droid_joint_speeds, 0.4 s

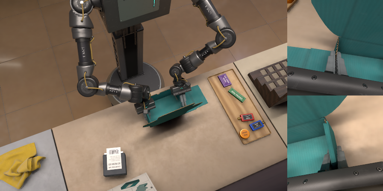R joints 51 21 -81 89 -60 -58 -43, 533 -118 883, 45 0 -89, -1 -100 -1, 11. L joints 67 20 -125 100 -2 -72 -58, 548 109 915, 78 -5 -63, -6 -100 1, 3. Torso joints 910. Base. Camera 933 -322 2251, -36 16 -92, 39 92 1

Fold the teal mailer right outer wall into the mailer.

[-0.02, 0.00, -0.04, -0.06, 0.13, 0.02, -0.10, 0.91, 0.01, 0.00, 0.00, 0.00, -0.01, 0.00, -0.01, 0.80, -0.001, 0.000, 0.000, 0.000]
